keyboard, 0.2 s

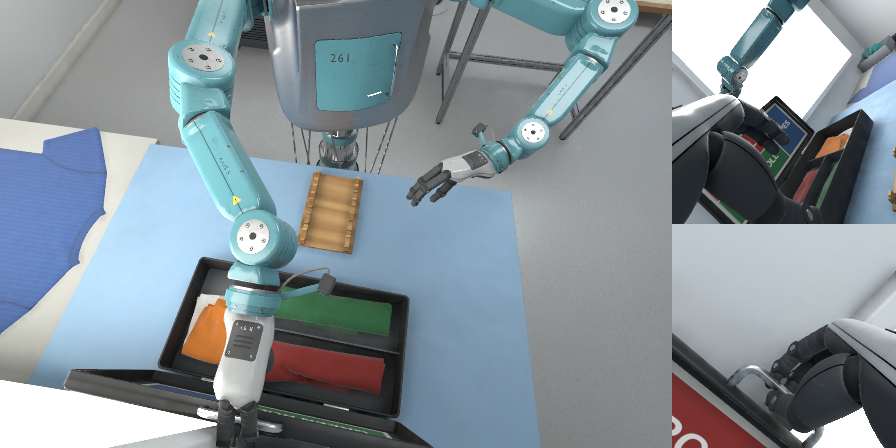R -94 488 -18, -10 82 -57, -13 -58 -81, 1, tips 17 42 121, 26 57 124, 5 59 124. L 207 605 385, -52 81 -27, 72 59 37, 70, tips 15 -5 124, 21 -89 125, 4 -89 126. Base. Camera 1683, 3 89 46, 100 -3 0

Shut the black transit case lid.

R> d3 w7 q1 x1 thumb 0 1 0 index 0 -1 -1 L> x1
